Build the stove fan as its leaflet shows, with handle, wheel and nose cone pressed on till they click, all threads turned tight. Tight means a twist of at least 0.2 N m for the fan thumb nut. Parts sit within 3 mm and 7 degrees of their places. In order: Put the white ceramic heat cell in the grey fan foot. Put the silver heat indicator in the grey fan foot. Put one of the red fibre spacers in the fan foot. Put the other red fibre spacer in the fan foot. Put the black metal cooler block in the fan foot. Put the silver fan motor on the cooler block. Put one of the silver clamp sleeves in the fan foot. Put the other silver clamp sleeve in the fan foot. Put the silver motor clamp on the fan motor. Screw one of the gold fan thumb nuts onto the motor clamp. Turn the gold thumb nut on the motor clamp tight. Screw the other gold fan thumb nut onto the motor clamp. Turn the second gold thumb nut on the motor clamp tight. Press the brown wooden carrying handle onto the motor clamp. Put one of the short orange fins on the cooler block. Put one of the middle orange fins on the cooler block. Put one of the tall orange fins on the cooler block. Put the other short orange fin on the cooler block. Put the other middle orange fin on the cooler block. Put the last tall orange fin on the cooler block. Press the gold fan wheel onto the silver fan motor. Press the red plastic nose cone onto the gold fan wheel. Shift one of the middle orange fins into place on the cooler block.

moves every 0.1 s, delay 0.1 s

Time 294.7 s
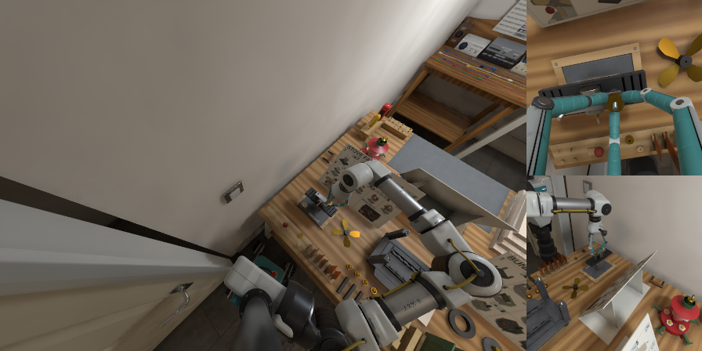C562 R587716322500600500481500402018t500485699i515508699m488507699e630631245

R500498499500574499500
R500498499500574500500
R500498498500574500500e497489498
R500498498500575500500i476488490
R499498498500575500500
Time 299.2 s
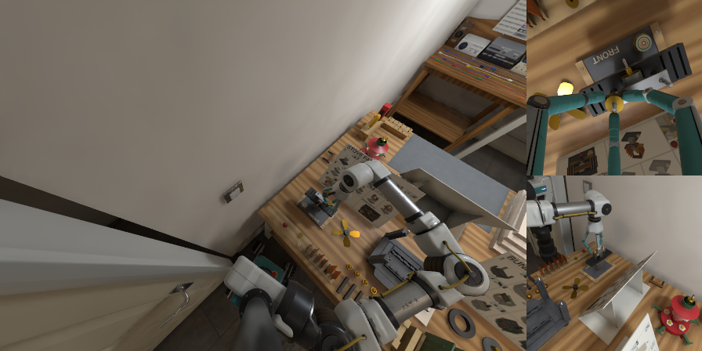C562 R587716322500600500510500600024t500481699i516509700m485509700e632641245

Rt500505500i499500500m500499500
Rt500504499i494497498m507497498
Rt500510496i486491494m516493494
Rt500516494i478486490m524488490
Rt500516494i478485490m524488490
R498498500500512499500m524489490
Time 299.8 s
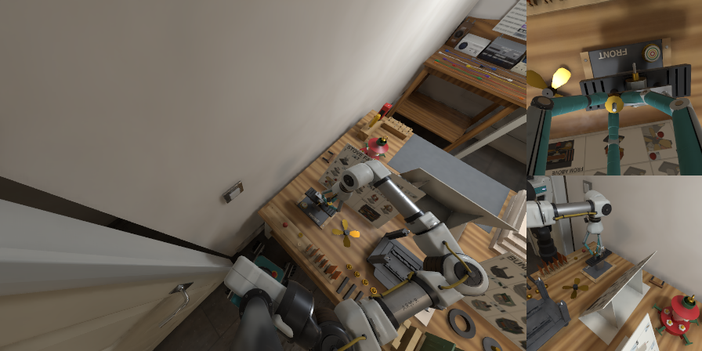C562 R587717322500600500495500600018t500484699i513508699m486507699e632641245

R498498500500535500500m524490490
R498498500500556500500
R498498500500568500500t500514495i479488491m520491492e500495498
R498498500500573500500t500516495i477488490m522489491
R498498500500574500500t500513496i480490492m518491493
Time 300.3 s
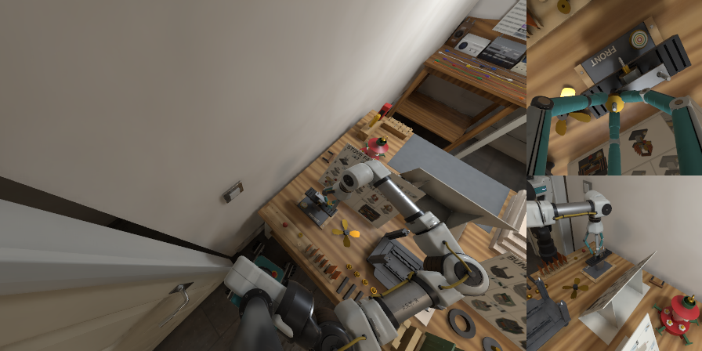C562 R587717322500600500553500585018t500484699i515507699m487508699e631640246

R498498500501575500500t500511496i482491493m516492494
R498498500501575500500t500513496i480489492m519491493
R498498500500575499500t500515495i478488491m522490491e499491498
R499498500500575500500i477487490m523489490
R499498501500575500500e498488498
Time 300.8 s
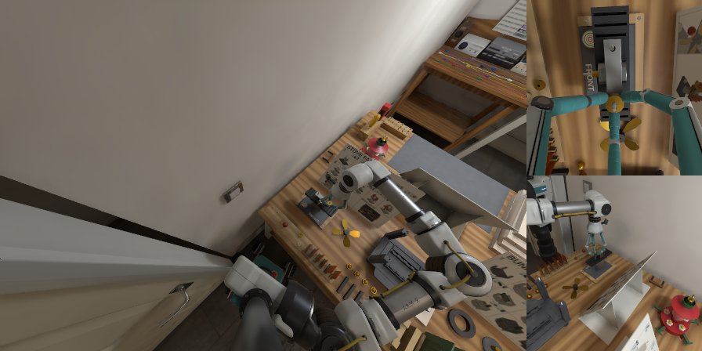C562 R587717322500600500600500495018t500484699i514508699m487508699e631637246

R499498500501575500500
R499498500500575500500
R499498500500575500500
R500498500500575500500e498492499
R500498500500575499500
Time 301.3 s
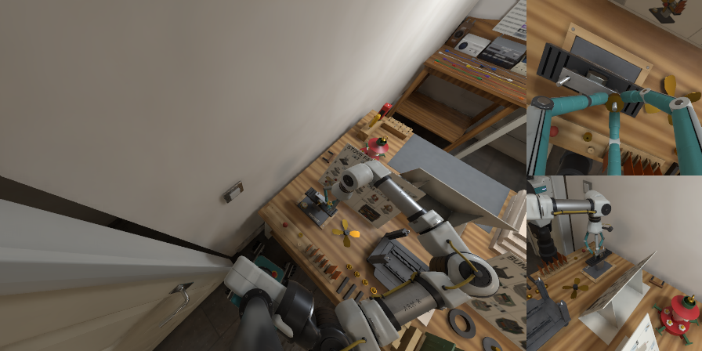C562 R587717322500600500534500406018t500484699i514508699m487508699e630633245

R499498500500575499500
R500498500500575500500e498489497
R500498500501575500500i476488490
R500498499500575500500
R499498499500574500500
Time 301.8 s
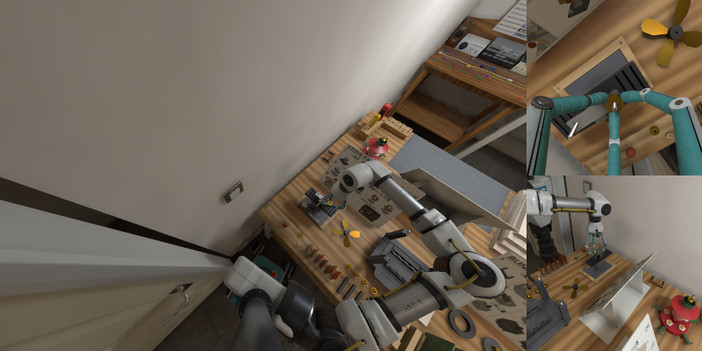C562 R587716322500600500442500418018t500485699i514508699m487508699e629628245

R499498499500574500500
R499498499500575500500e496489500
R499498499500575500500
R499498499500575500500
R499498499500575500500
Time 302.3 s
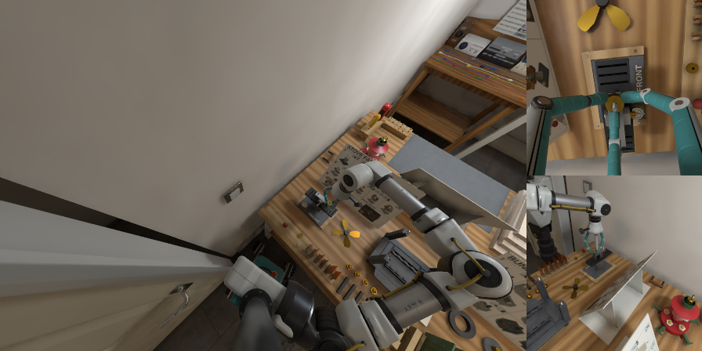C562 R587717322500600500401500510018t500484699i514508699m487508699e627624245

R498498499500566500500t500508498i488494496m512495496e495488500
R498498499500551500500t500499500i499500500m500500501
R498498499500533500500i501500500m499500500
Rt500499500i501501500m499501500
R498499499500507500500t500499500i501501500m499501499
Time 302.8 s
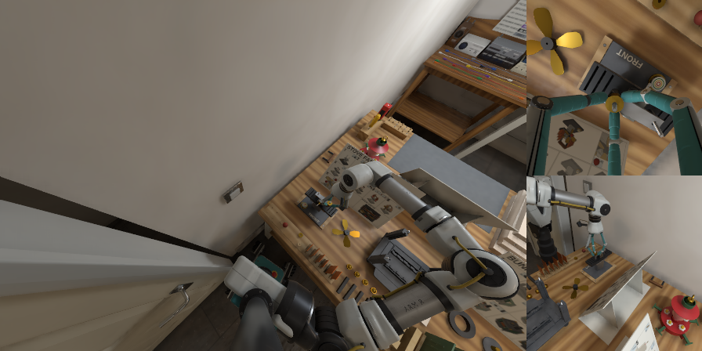C562 R588717322500600500436500577022t500482699i516508700m485509700e626620245

Rt500498500i502502500m498501500
Rm498500499
R499499500
R499499500500496500500m498501500
R499499500500476500500t500499500
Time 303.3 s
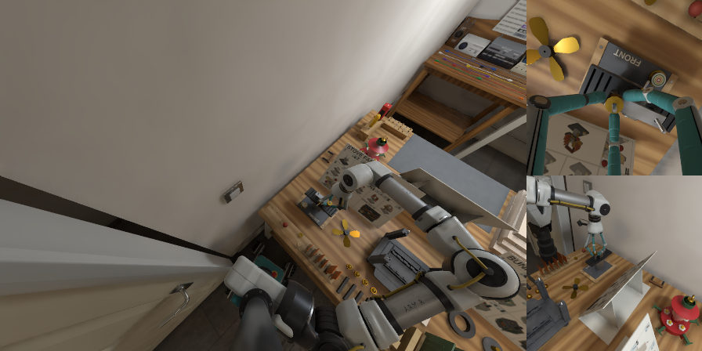C562 R587717322500600500439500579027t500480699i518510700m483510699e626620245

R499499500500453500500
R499499500500436499500
R499499500500428499500t500499500e506512498
R498499500500426499500
R498498500500425500500
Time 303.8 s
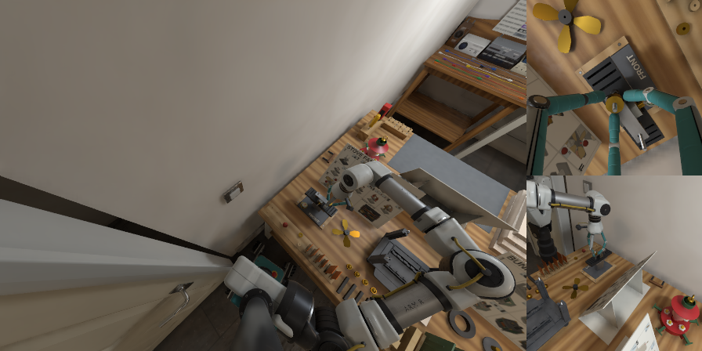C562 R587717322500600500402500518029t500479699i518510700m482511699e627625245

R498499499500425500500
R499499499500425500500e505512498
R499499499500425499500
R499499500500425499500
R498499500500424499500
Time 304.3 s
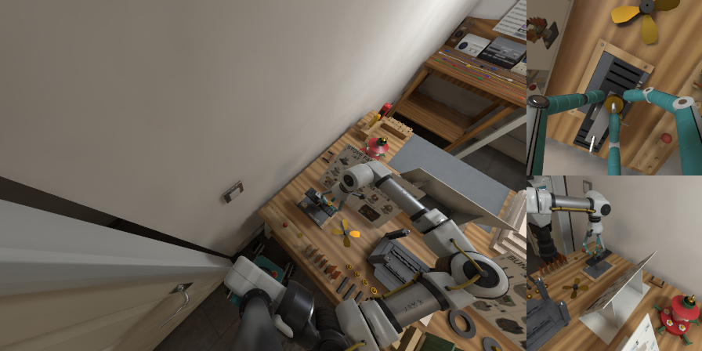C562 R587716322500600500437500423029t500479699i518510700m482511699e629629245

R498499500500424500500e504512499
R499499500500424500500
R499499500500425500500
R499499500500425500500e503509499
R499499500500425499500
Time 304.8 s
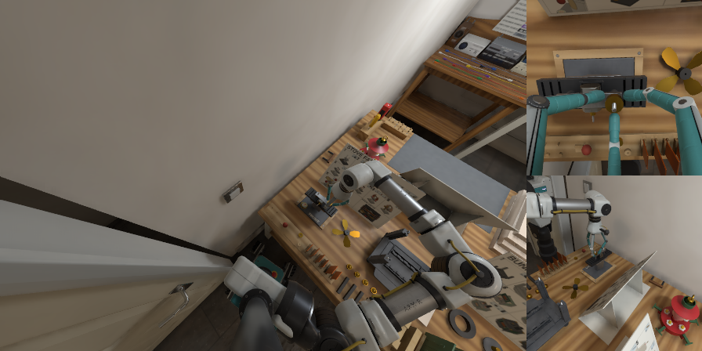C562 R587716322500600500538500408029t500479699i518510700m482511699e630634245

R498499499500425499500
R498499499500425500500
R498499500500425500500e502508499
R499499499500424500500
R499498500500424500500
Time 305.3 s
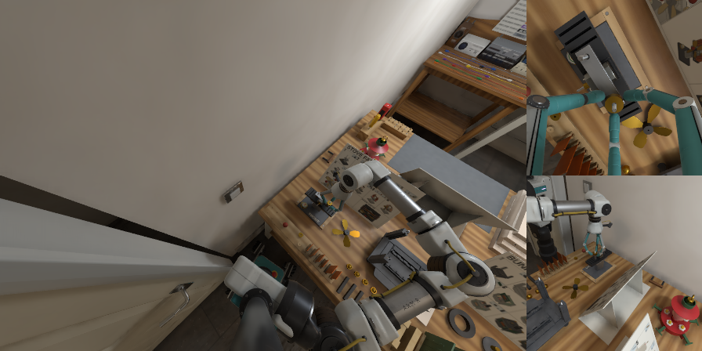C562 R587717322500600500599500489029t500479699i518510700m482511699e631637245

R499498500500424500500
R499499500500425500500e502507499
R498499499500425499500
R498499499500425499500
R498499499500427499500t500502500i497498499m502499500
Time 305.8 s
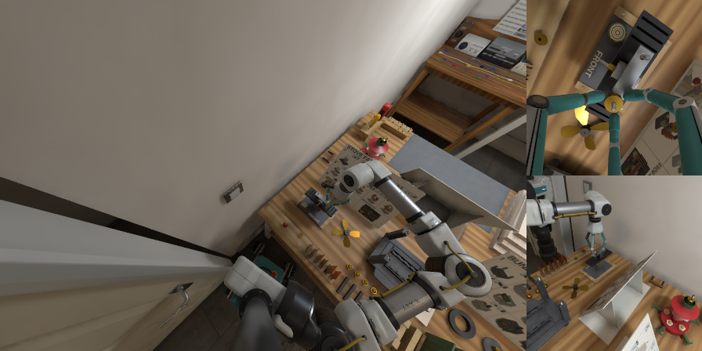C562 R587716322500600500557500582029t500479699i518510700m482511699e632640245

R499499500500441500500t500504500i495497499m504497500
R499499500499457500500i495497500
R498498500500476500500t500504500i496498500m504497500
R498499500t500504500i501500500m504498500
Rt500501500i498498499m502500499
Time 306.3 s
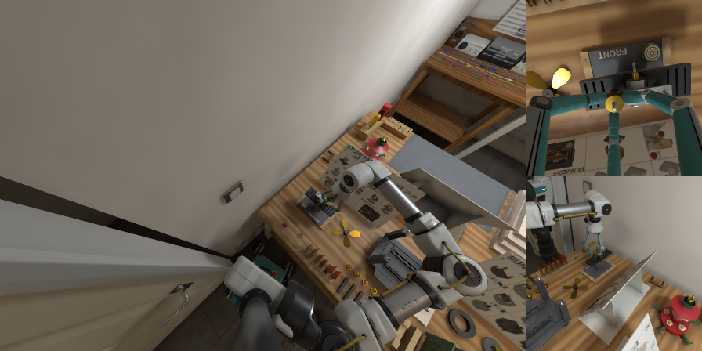C562 R587716322500600500492500600022t500482699i514510700m485508700e632642245

Rt500508497i488492495m512495495
Rt500514495i479487492m520490492
Rm520490492
R498499500500512500500e500495498
R498499500500534500500m519492493
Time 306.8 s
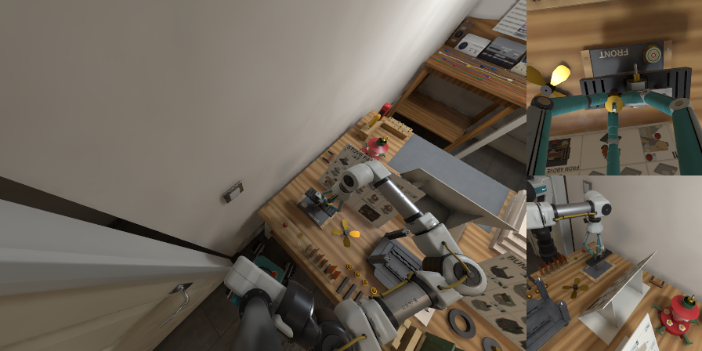C562 R587717322500600501497499600018t500484699i514508699m486506699e632642245

R498498499500555500500
R498498500500567500500
R498499500500572500500
R498499500500573500500e500494498
R498499500500573500500t500515495i478488491m522490492
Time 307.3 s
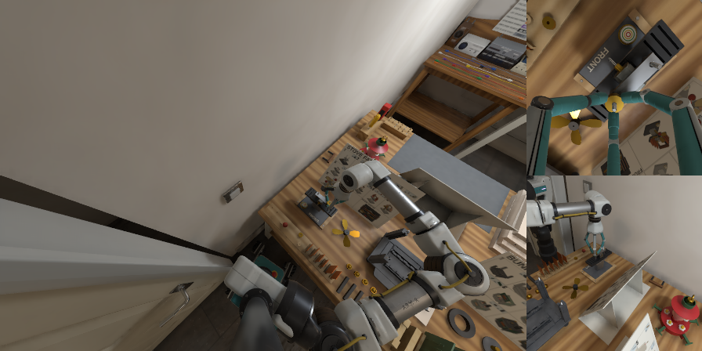C562 R587717322500600500573500569019t500484699i514508699m486507699e632640246

R498498500500573500500t500517494i475486489m524488490
R499498500500574500500t500519493i473484488m527487489e499493498
R499498500500574500500
R499498500500574500500
R499499500500574500500
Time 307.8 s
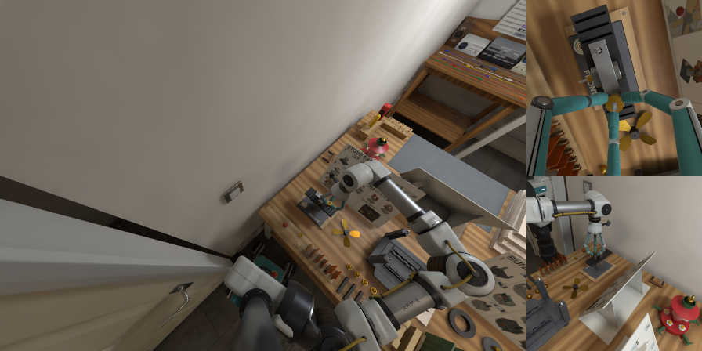C562 R587717322500600500596500472018t500485698i514508699m487507699e631636246

R499499500500574499500e499492498
R499498500500573499500
R499498500500573499500
R500498500501573500500e499492497
R500499500501574500500
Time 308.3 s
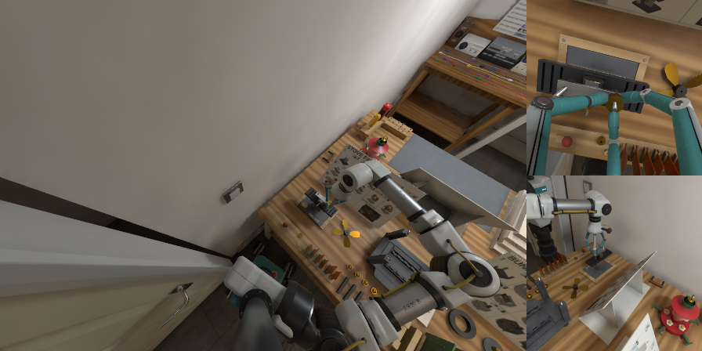C562 R587716322500600500524500403018t500485698i514508699m487507699e630633245

R500498500501574500500
R500499500500574500500e498490498
R500498499500574500500
R500498499500574500500i472486488m526487488
R499498499500574500500
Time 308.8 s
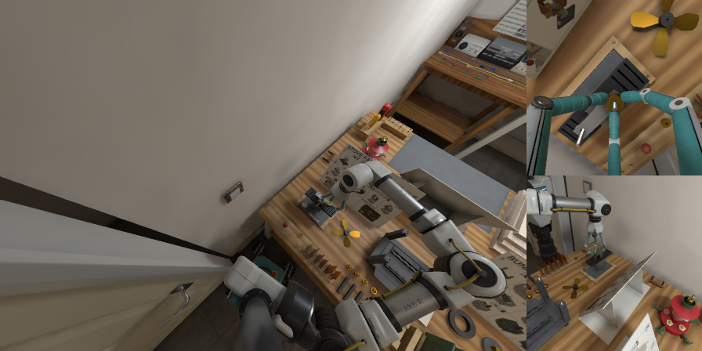C562 R587717322500600501427500431018t500485698i515508699m488508699e629629245

R499499499500573500500e497488498
R499498499500573500500
R499498498500565500500i470489487m523484489
R499498497500551500500i468490487m521483489
R498498498500533500500i466492487m520480489
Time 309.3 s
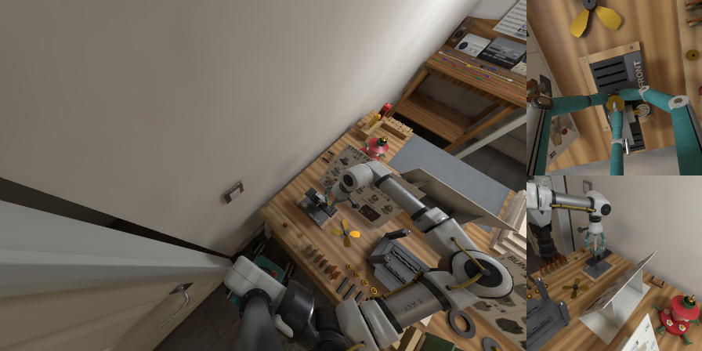C562 R588717322500600501402500519018t500485698i516503699m491512699e628624245

R498498499500518500500i467496488m520477489
Ri467499488m518474489
Ri466501488m517473489
Ri466502488m517472488
Ri465502488m517471488
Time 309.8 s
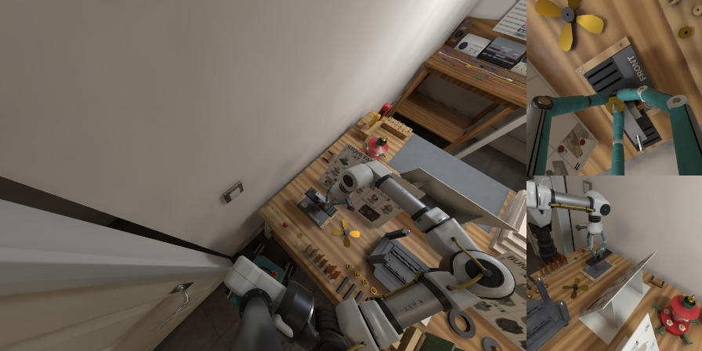C562 R587717322500600500406500534017t500485698i515503699m490512699e627624245

hold
Rt501518494i465503488m517470488
R499498501500503500500
R499498501500508500500t501517494m518470487
R499499501500513500500
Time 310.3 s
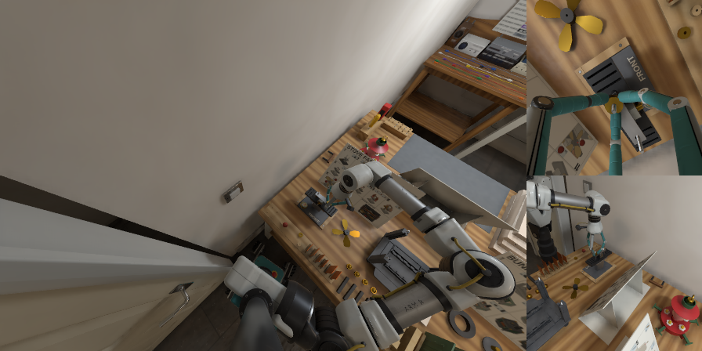C562 R587717322500600500407500537017t500485698i513505699m487510699e627624245

R499499501500519499500
R499498501500518499500t501517494i467501488m519470487
R499498502500513500500
R499498502500507500500
hold
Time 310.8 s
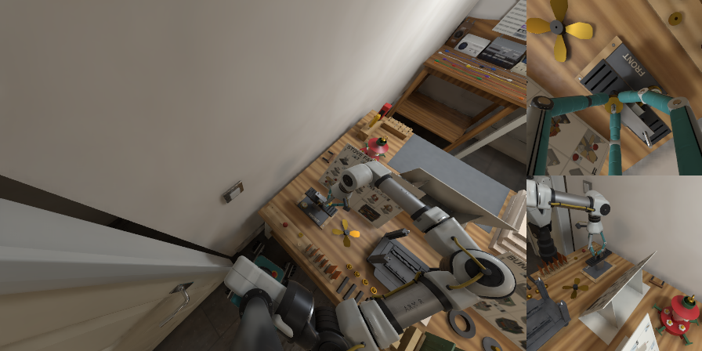C562 R587717322500600500415500553017t500485698i513505699m486510699e627623246

hold
hold
R499498501500512500500t501520492i464501486m523467483
R499498501500523500500t501522492i462500485m526466482
R499498501500529500500t501522491i461500484m525466482
